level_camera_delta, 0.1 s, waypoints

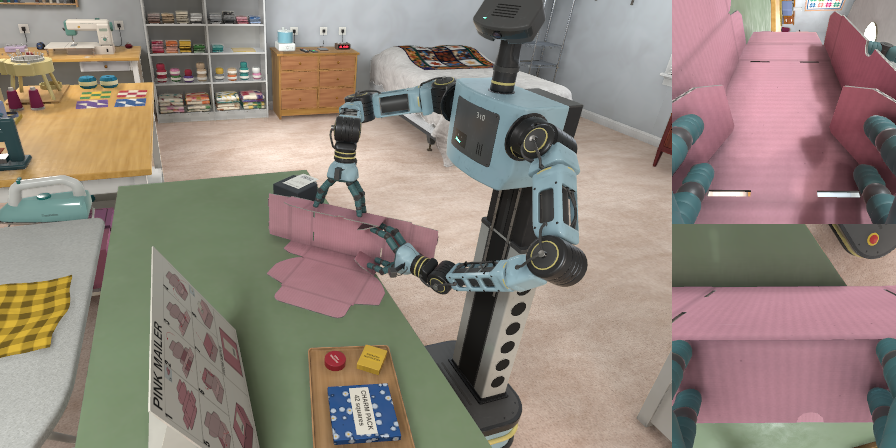R 35 625 1218, -5 99 -13, 93 0 -37, 112, tips 18 -66 131, 19 66 131, -19 66 131, -19 -66 131. L 143 716 1155, -75 1 67, 1 -100 3, 101, tips 19 58 131, 19 -59 131, -19 -57 131, -19 57 131. Base. Camera 1655, 2 49 87, 100 -4 0

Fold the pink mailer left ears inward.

R500509499498500501491t501505502i500490503m500498501r500500500 L550500477500500500501t500499500i500499500m500501499r500500500 B500500500
